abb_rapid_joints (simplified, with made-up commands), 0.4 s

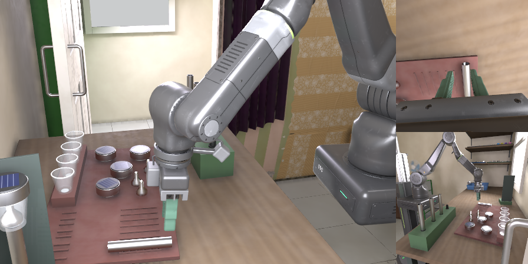R joints -25 49 84 -3 44 26, 582 159 70, 7 -1 -100, -1 100 -1, 32. Torso joints 455. Camera 628 818 527, -14 -91 -39, -99 14 1
MoveAbsJ [-24.8,49.4,83.5,-3.5,43.6,26.4], v10, fine, tool0;
g_MoveTo 32.2;
Set_torso [454.8];

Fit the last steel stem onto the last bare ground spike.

MoveAbsJ [-25.4,51.1,83.0,-3.4,41.4,27.6], v50, fine, tool0;
